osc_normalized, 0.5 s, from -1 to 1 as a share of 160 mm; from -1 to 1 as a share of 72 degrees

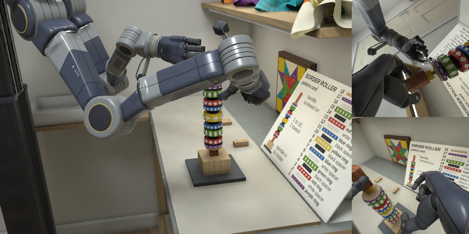R 538 -281 271, -24 67 -70, 94 34 0, 38, tips 15 10 114, 15 83 115, 6 43 74, -10 40 66, -22 39 59. L 494 -189 346, 99 3 -16, -3 100 0, 26, tips 15 -18 125, 15 -75 125, 6 -44 74, -10 -40 66, -21 -39 60. Base. Camera 290 -1111 544, 10 93 -35, 99 -13 -5

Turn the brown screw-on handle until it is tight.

[0.000, 0.000, 0.000, 0.000, 0.000, 0.000, 0.21, 0.000, 0.000, 0.000, 0.000, 0.000, 0.000, 0.000, 0.000, 0.000, 0.000, 0.000, 0.000, 0.000, 0.000, 0.000, 0.004, 0.001, 0.022, -0.016, 0.277, 0.038, 0.45, 0.000, 0.000, 0.000, 0.000, 0.000, 0.000, 0.000, 0.000, 0.000, 0.000, 0.000, 0.000, 0.000, 0.000, 0.000, 0.000, 0.000, 0.000]
